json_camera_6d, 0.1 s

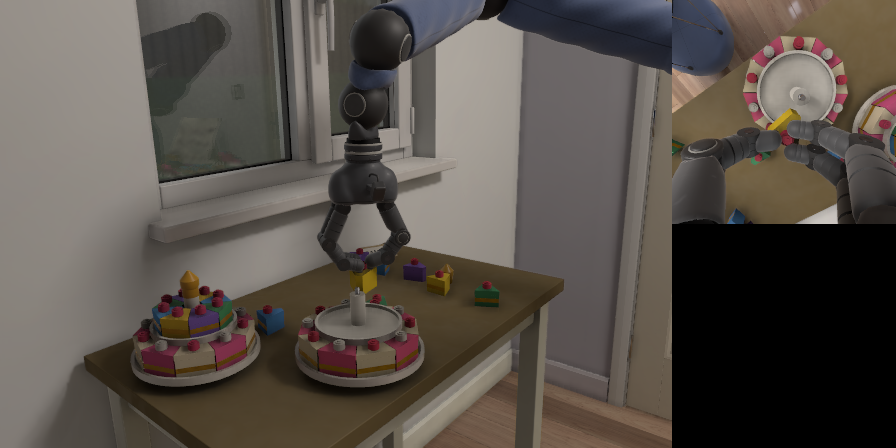R 45 71 903, 1 97 24, -98 6 -18, 4, tips 0 -15 158, 15 13 160, -15 11 160. Base. Camera 441, -4 -97 -25
{"arm": {"position": [0.045, 0.071, 0.903], "rotation": [0.189, 0.235, -0.954, -0.982, 0.058, -0.180], "gripper": 0.004, "thumb": [0.000, -0.015, 0.158], "index": [0.015, 0.013, 0.160], "middle": [-0.015, 0.011, 0.160]}, "base": [0.000, 0.000, 0.000]}

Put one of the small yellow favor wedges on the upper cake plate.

{"arm": {"position": [0.046, 0.090, 0.904], "rotation": [0.193, 0.235, -0.953, -0.981, 0.046, -0.187], "gripper": 0.000, "thumb": [0.000, -0.011, 0.156], "index": [0.015, 0.009, 0.158], "middle": [-0.015, 0.009, 0.158]}, "base": [0.000, 0.000, 0.000]}
